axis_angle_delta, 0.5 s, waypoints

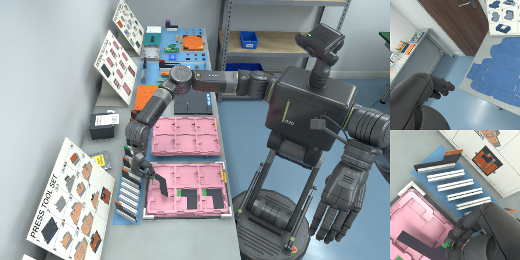R 500 -436 109, -38 49 -78, 55 -56 -62, 0, tips 15 41 124, 23 52 125, 6 52 125, -10 43 56, -22 42 51. L 607 165 487, 0 0 -100, -100 0 0, 96, tips 15 12 123, 21 -106 124, 4 -106 125, -13 -107 122, -28 -104 102. Base. Camera 1109 106 1095, -64 -37 -67, -53 85 4

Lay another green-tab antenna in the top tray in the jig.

right position: 1.3 3.2 -1.9; rotation: 0.33 0.56 -0.76 9.8; thumb: 0.1 1.1 -0.4; index: -0.1 -0.6 -0.2; middle: -0.1 -0.5 -0.3; ring: 0.0 0.0 0.0; little: 0.1 -0.1 0.1
left position: 0.0 0.0 0.0
base: 0.0 0.0 0.0
